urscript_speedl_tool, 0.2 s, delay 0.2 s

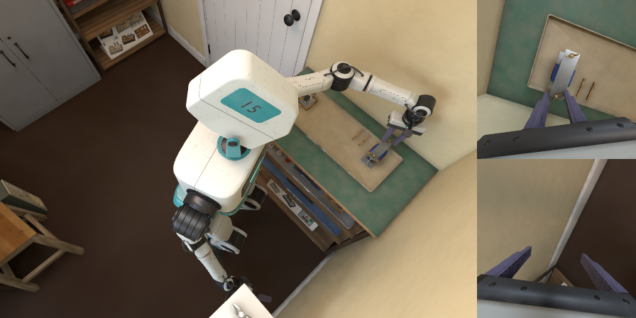R 103 1627 11, 62 77 -15, -65 61 44, 128. L 645 1148 598, 0 100 0, -94 0 35, 38. Base. Camera 2038, 0 91 41, 100 0 0

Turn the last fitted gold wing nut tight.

speedl(in_tool([0.000, 0.000, 0.000, 0.00, 0.00, 0.00]), a=5) # right
rq_move(0) # right
speedl(in_tool([0.000, 0.000, 0.000, -0.01, -0.01, -1.91]), a=5) # left
rq_move(180) # left
set_base([0.000, 0.000, 0.00])
